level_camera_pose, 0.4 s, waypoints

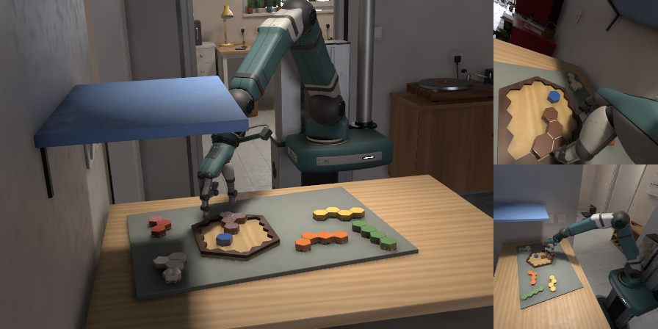R -80 468 1128, 7 99 -9, -64 -3 -77, 47, tips 15 4 124, 15 89 125, 6 43 72. Base. Camera 531, -1 31 95, 100 4 0
R480617532507599491436497423047t500500500i500500500m500500500 B500500500

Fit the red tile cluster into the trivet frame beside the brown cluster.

R456617530479598505464497407046t500501500i501500500m500501502
